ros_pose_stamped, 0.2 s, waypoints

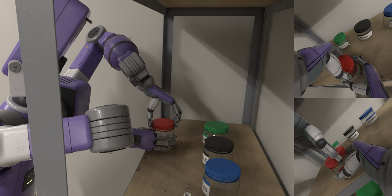R 415 225 42, 51 83 -21, 85 -53 0, 76, tips 15 2 125, 21 93 126, 4 94 126, -12 93 122. L 416 222 85, 0 0 -100, -96 -30 0, 71, tips 19 -5 125, 21 -91 126, 4 -92 125, -13 -87 122. Camera 531 -575 386, -20 94 -26, 98 22 2
right_pose: {position: {x: 0.4154, y: 0.2251, z: 0.0418}, orientation: {x: -0.678, y: -0.379, z: -0.550, w: 0.306}}
right_gripper: {position: 0.0762}
right_thumb: {thumb_x: 0.0153, thumb_y: 0.0024, thumb_z: 0.1252}
right_index: {index_x: 0.0211, index_y: 0.0932, index_z: 0.1259}
right_middle: {middle_x: 0.0039, middle_y: 0.0941, middle_z: 0.1258}
right_ring: {ring_x: -0.0123, ring_y: 0.0931, ring_z: 0.1220}
left_pose: {position: {x: 0.4159, y: 0.2218, z: 0.0851}, orientation: {x: -0.805, y: 0.593, z: 0.000, w: 0.000}}
left_gripper: {position: 0.0712}
left_thumb: {thumb_x: 0.0186, thumb_y: -0.0053, thumb_z: 0.1251}
left_index: {index_x: 0.0213, index_y: -0.0910, index_z: 0.1259}
left_middle: {middle_x: 0.0037, middle_y: -0.0921, middle_z: 0.1255}
left_ring: {ring_x: -0.0130, ring_y: -0.0867, ring_z: 0.1217}

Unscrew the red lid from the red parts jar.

right_pose: {position: {x: 0.4174, y: 0.2246, z: 0.0417}, orientation: {x: -0.681, y: -0.377, z: -0.550, w: 0.304}}
right_gripper: {position: 0.0611}
right_thumb: {thumb_x: 0.0172, thumb_y: 0.0387, thumb_z: 0.1220}
right_index: {index_x: 0.0200, index_y: 0.0707, index_z: 0.1259}
right_middle: {middle_x: 0.0039, middle_y: 0.0833, middle_z: 0.1253}
right_ring: {ring_x: -0.0126, ring_y: 0.0873, ring_z: 0.1216}
left_pose: {position: {x: 0.4174, y: 0.2226, z: 0.0846}, orientation: {x: -0.970, y: 0.244, z: 0.000, w: -0.001}}
left_gripper: {position: 0.0566}
left_thumb: {thumb_x: 0.0196, thumb_y: -0.0400, thumb_z: 0.1200}
left_index: {index_x: 0.0197, index_y: -0.0688, index_z: 0.1251}
left_middle: {middle_x: 0.0042, middle_y: -0.0795, middle_z: 0.1244}
left_ring: {ring_x: -0.0119, ring_y: -0.0840, ring_z: 0.1217}
